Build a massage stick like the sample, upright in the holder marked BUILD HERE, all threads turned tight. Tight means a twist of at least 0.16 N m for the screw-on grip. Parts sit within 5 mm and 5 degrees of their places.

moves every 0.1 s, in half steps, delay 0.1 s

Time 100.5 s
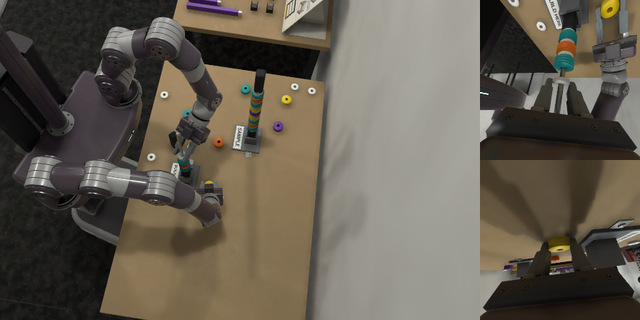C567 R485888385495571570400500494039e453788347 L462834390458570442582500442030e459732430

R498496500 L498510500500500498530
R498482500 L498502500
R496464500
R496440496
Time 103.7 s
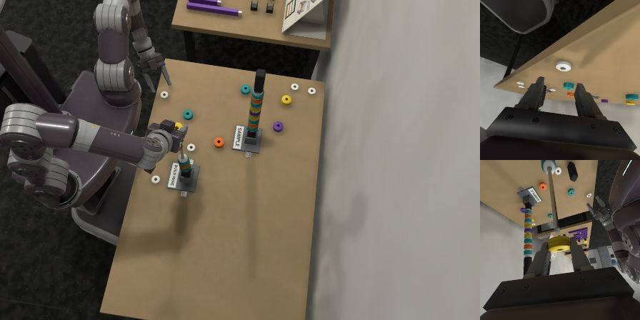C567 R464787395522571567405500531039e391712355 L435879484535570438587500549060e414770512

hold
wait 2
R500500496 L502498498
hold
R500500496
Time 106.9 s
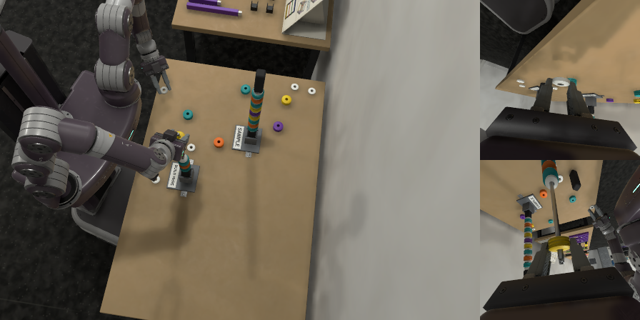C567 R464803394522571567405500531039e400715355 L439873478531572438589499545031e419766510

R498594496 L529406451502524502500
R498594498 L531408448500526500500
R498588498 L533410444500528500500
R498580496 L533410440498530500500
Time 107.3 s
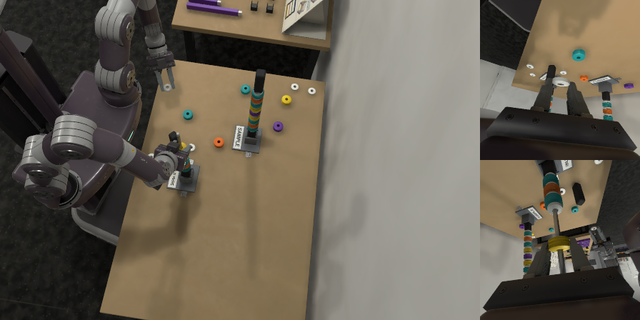C567 R464824394522571567405500531039e414723354 L445853467519574436596500528031e429745497

R498562496 L534412436496530498500
R498544498 L534416436494530498500
R498526500 L532418434492532498500
R498512500500500500521 L532418432490532497500
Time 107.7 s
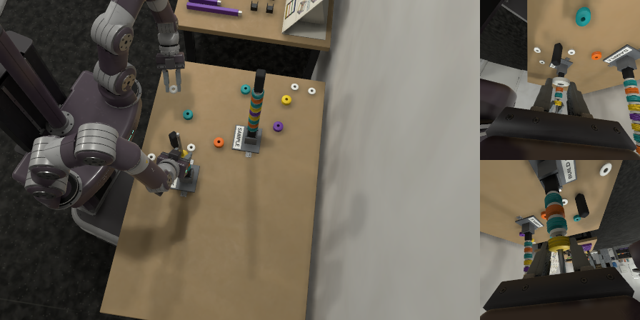C567 R464837394522571567405500531039e424732354 L453835454504574433600500505031e436729477

L532420430490530497500
L532422426490530497500
L528422423492530498500
R496498496 L524424423494530500500
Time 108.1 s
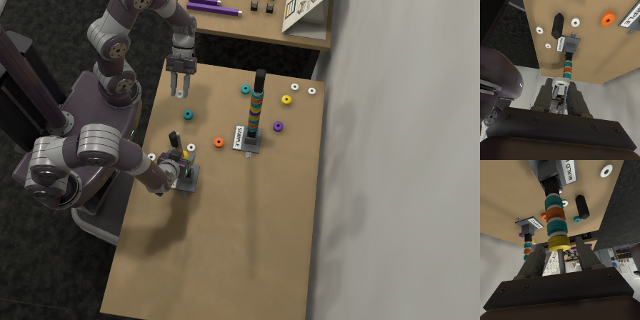C567 R464837394522571567405500531060e425733354 L461818438488571430598498482031e437720460

R493498486 L522424421494528500500
R488496471500502500500 L520426421496526500500
R479498449500506502500 L514428419498526500500
R470500430500510502500e495492454 L513430417500524500500e491496479
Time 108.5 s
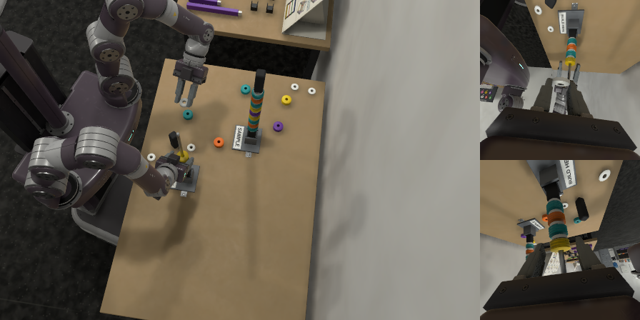C567 R463837390522571567405500532060e424732352 L465803421474570433592498462031e433715448

R462502422500514500500e485490447 L507434412502522502500e488492469
R456502419500516500500 L501440408502520502500e492494471
R458498424500518500500 L489454409500518500500e491496475
R464496434500518500500 L481468417498514500500e491498477
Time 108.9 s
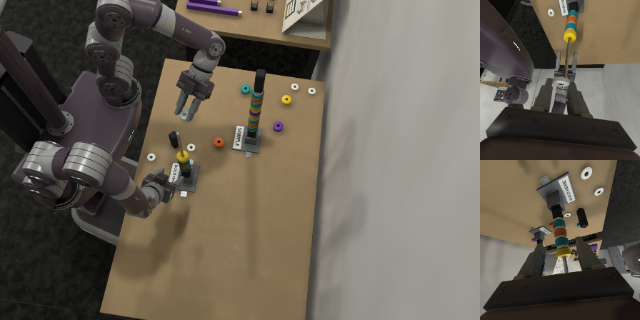C567 R455838372530570565409499542060e420731342 L467789402463571440585500447031e430714441

R472498454498514500500 L477484437498508500500e493498486
R484500471498510500500 L480496459e493498490
R493500488 L487500481e496500496
Le498500498
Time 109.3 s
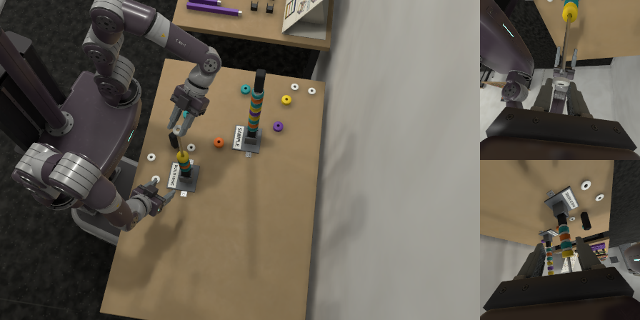C567 R450837363536570561414500551060e415729334 L462787390460571442582499442031e428713438

R498498500
hold
hold
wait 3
R498498504
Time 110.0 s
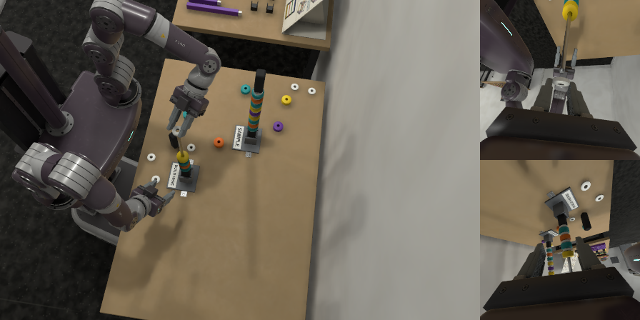C567 R450837363536571561414500551060e415729334 L462787390460571442582499443031e428713438

hold
L496498502
hold
hold
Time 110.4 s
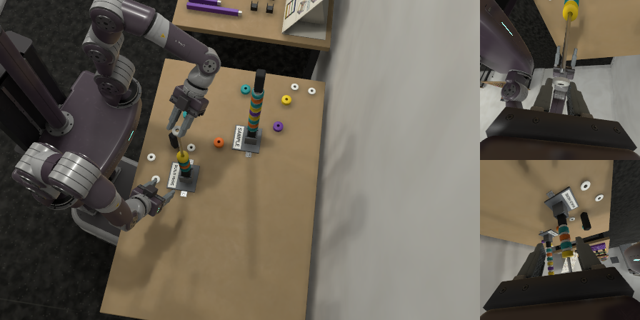C567 R450837363536571561414500551060e415729334 L462787390460571442582499443031e428713438

L498506500
L496512500
L496514502
L498512502
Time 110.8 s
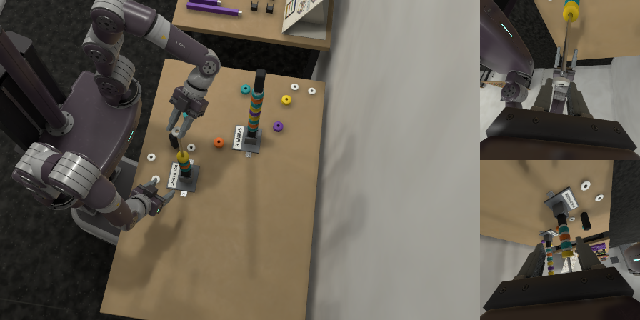C567 R450837363536571561414500551060e415729334 L462789390459570442582500442031e428713437

L498510500
L498508500
L498506502
hold
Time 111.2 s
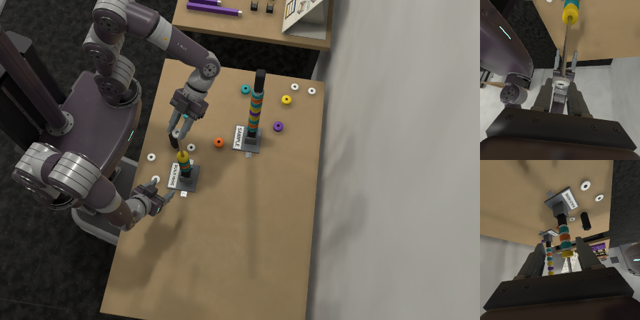C567 R450837363536571561414500551060e415729334 L462791390460571442582499442031e429714437

hold
hold
L498512500
L498528500
L498552500
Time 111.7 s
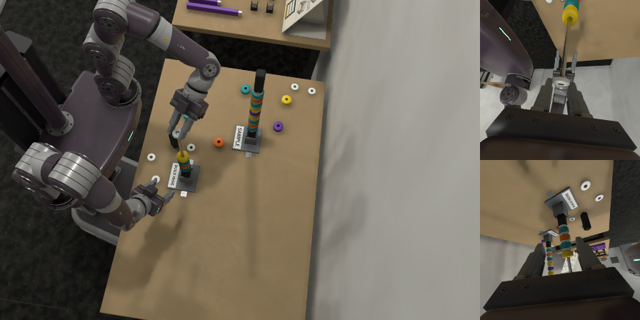C567 R450837363536571561414500551060e415729334 L462793390460571442582499442031e430714437

L498574502
L498590502
L498598502
L498598500
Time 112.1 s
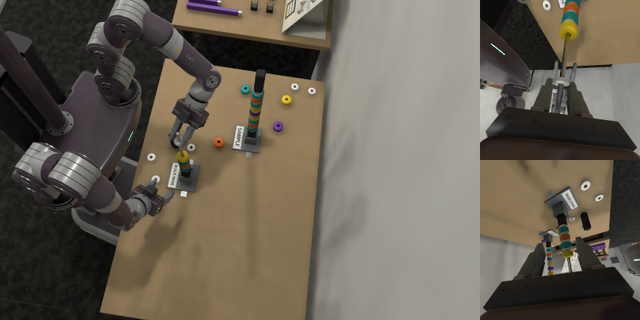C567 R450837363536571561414500551060e415729334 L462808390459570442582500442031e440718435

L498592500
L498574502
L496552502
L496530502
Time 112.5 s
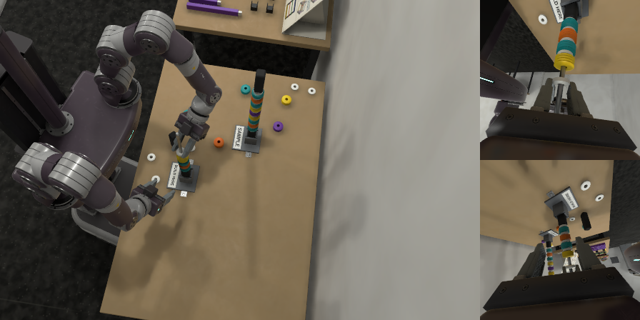C567 R450837363536571561414500551060e415729334 L462828390459570442582500442031e453727432

L498512500502500500530
hold
L498500500500500500500
L498498502
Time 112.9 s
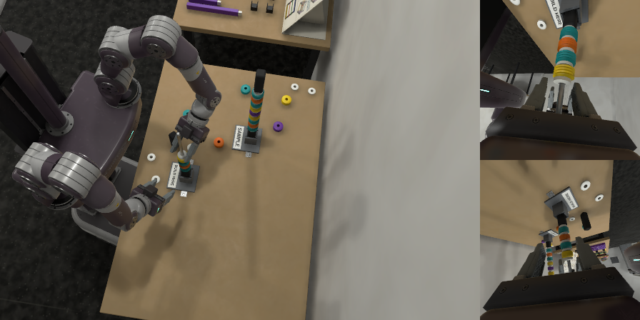C567 R450837363536571561414500551060e415729334 L462832390459571442582500442061e456730431

L500498504
L507496514
L514496529
L521496551500494500500
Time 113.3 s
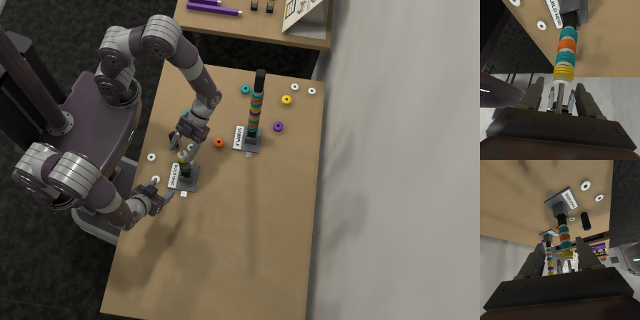C567 R450837363536571561414500551060e415729334 L463832391459571442582500442061e456730432

L520496573502488498500
L501496590502484498500
L479496595500482500500
Re498500500 L465498586500482500500e483488563
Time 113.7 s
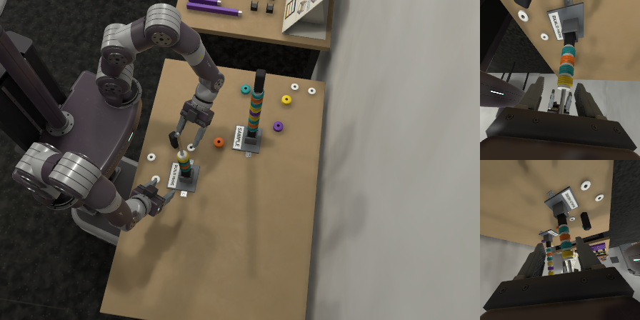C567 R450837363536571561414500551060e415729334 L466831406464571439586500449061e456729442

L460502570500484500500
L465504548500490500500
L475504527502494502500
L485502511
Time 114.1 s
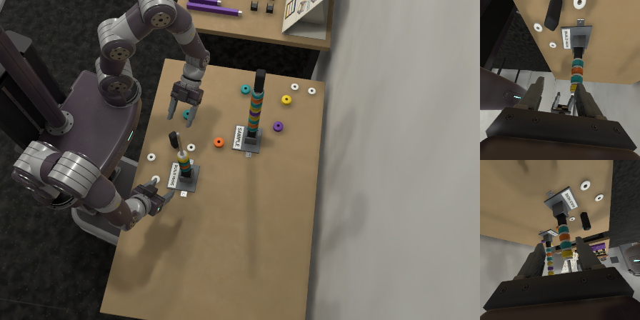C567 R450837364536571561414500551060e415729334 L459832422472570434592499460061e452727453

hold
L498498500500500500500
hold
B500501499
B497508493
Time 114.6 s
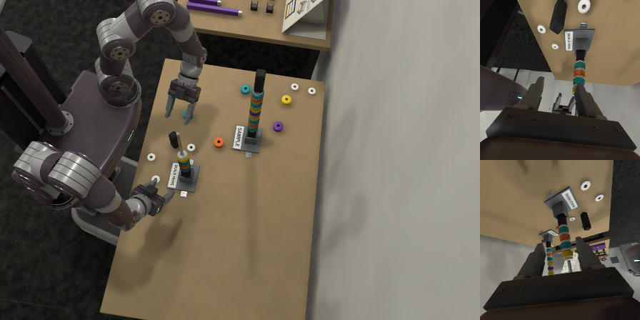C567 R450837363536571561414500551060e415729334 L457832423473570435592500461061e451727455

B492520481
B487533469
B483545459
B481552452
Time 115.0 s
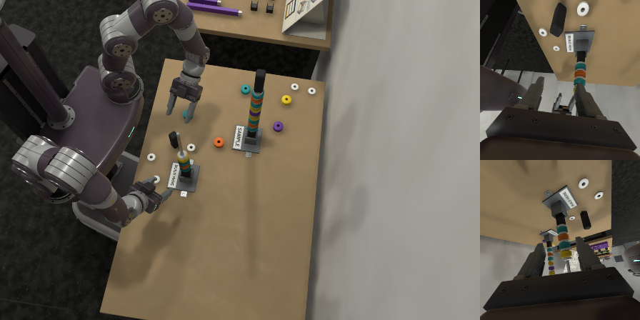C567 R448837367539570559417499555060e411729341 L458832426469571437590500456061e454727459

B480554450
B481551452
B484545458
B487535467
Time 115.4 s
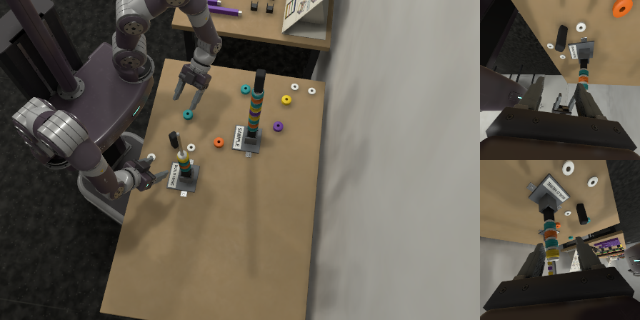C567 R444837383547571553426500567060e404729361 L463832441460570441583500444061e464727472

B491522479
hold
hold
hold
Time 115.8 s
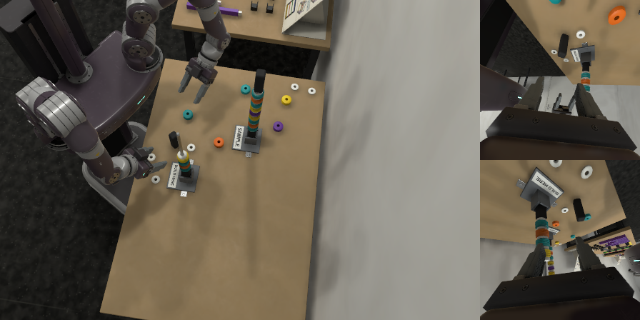C567 R443837391551571549431500572060e401729371 L466832446456570444578500438061e469727477

hold
hold
hold
hold
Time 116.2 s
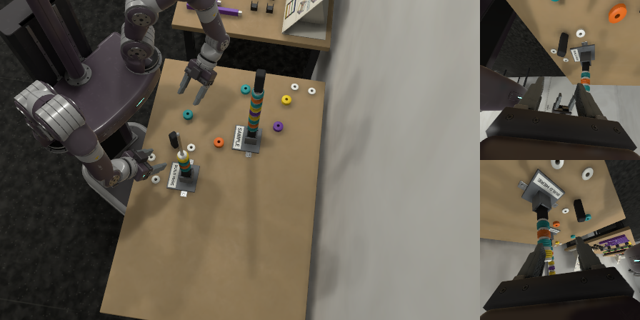C567 R443837389551571549430500572060e401729371 L466832445456570444579500438061e469727477

hold
hold
R498504500 L498504500
R498518502e500518500 L498518502e502518500
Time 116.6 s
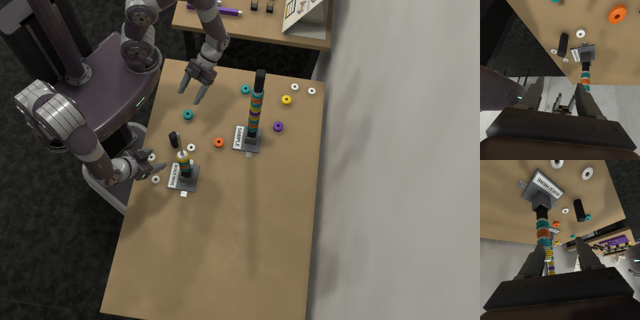C567 R443837389551571549430500572060e401729371 L466832445456570444579500438061e469727477

R498534500e500536500 L498534500e500536500
R498544500e502546498 L498544500e502546500
R498548500e504548496 L498548500e506546500
R498546502e502546498 L498544500e504546500
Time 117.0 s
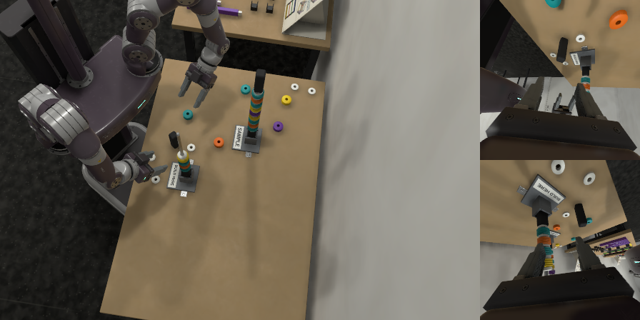C567 R443844389551571549430500572060e402736370 L466839445456570444579500438061e470734477

R498534502e496536504 L498534500e494538500
R498518500e492522508 L498518502e488524499
R498504500
hold
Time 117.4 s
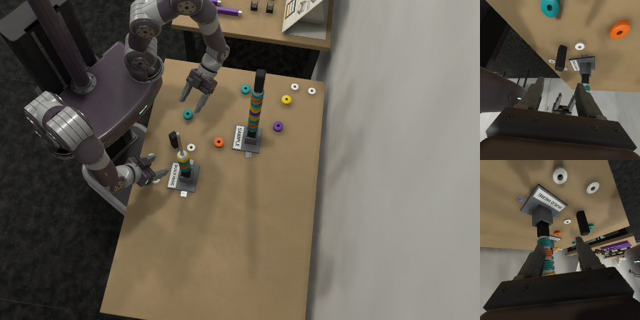C567 R443852390551571549430500572060e402744371 L466847445456570444579500438061e469742477

hold
hold
R498500500 L500500500
R494508500500502500500 L510502503500498500500
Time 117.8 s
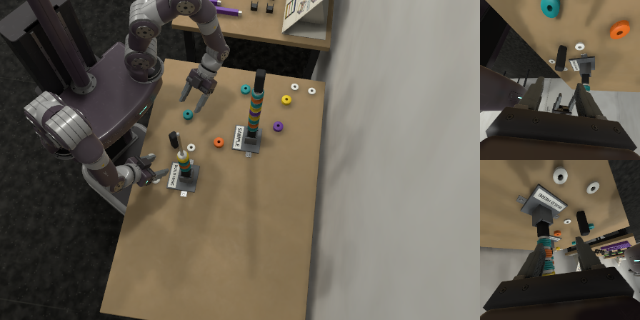C567 R443852389551571549430500572060e401744371 L466847445456570444579500438061e469742477

R490518499500506500500 L524506505500496500500
R484534501500512500500 L544510508500490500500
R478550499500516500500 L563516513500486500500
R470564496500518500500 L581522516500482500500
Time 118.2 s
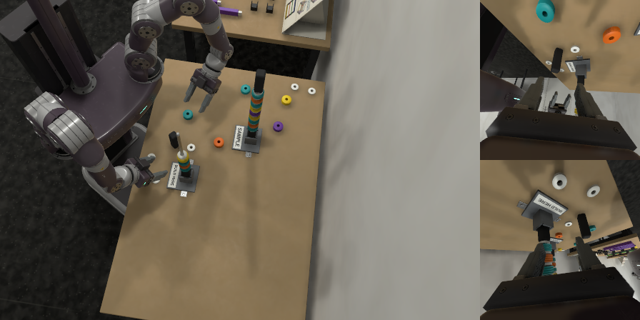C567 R441856389553571547434500575060e403747369 L472848446458570443581500441061e472744478

R464574496498522500500 L595528515500478498500
R468570498498522500500 L599532513500476498500
R474560501498518500500 L598534511500472498500
R484544501498510502500 L600536509500470498500
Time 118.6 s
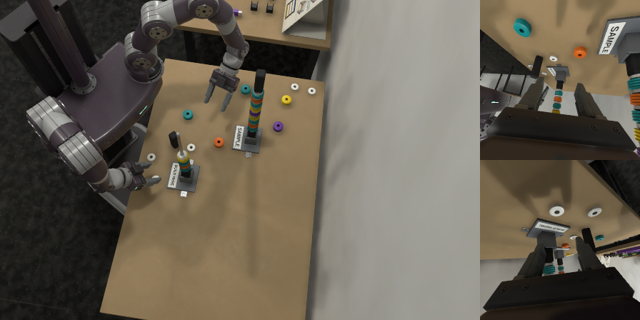C567 R435872389560570538446500584060e405763360 L492854450467570437589500454061e482752483

R492528502500504502500 L600536507500468498500
R496514502500502500500 L600536505500466498500
L600536503500468498500
L600534501500468498500
